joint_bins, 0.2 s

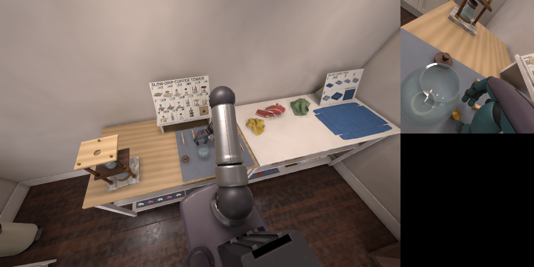R joints 14 68 -8 86 -115 -51 34, 528 -55 68, 0 0 -100, 28 96 0, 36, tips 14 21 124, 24 72 126, 6 72 125, -10 40 66, -21 39 59. Torso joints 822. Base. Camera 14 129 919, 57 -19 -80, -32 -95 0

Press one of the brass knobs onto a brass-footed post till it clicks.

128 129 128 128 129 129 126 96 128 128 128 128 128 128 128 128 128 128 128 128 128 128 128 128 128 128 128
